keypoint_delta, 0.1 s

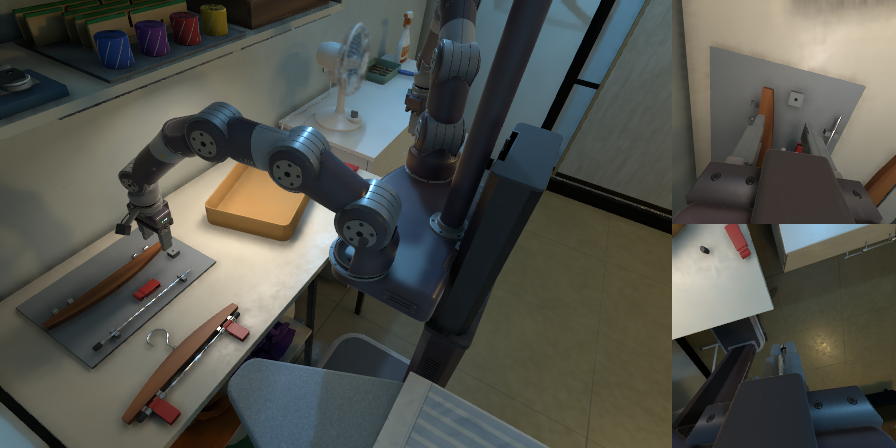R 313 642 1202, 1 100 1, 59 -1 80, 8. L -406 769 746, -7 99 11, 88 11 -47, 54. Base. Camera 1678, 5 67 74, 100 -8 0

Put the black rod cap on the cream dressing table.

R500500500504500506495500494 L458510467491501492494499496 B500500500
